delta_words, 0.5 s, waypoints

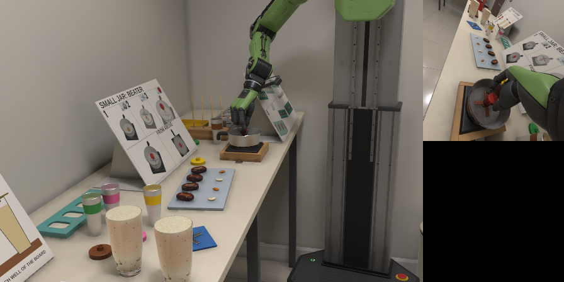R 98 416 1540, 0 100 0, -72 0 -69, 4, tips 0 34 125, 29 60 126, 6 44 70, -10 41 62. Base. Camera 510, -1 28 96, 100 5 0

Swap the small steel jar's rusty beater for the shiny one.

R left 1 down 1 tipaway 0 open 14t516491499i485510499m500500500r500500499 B500500500
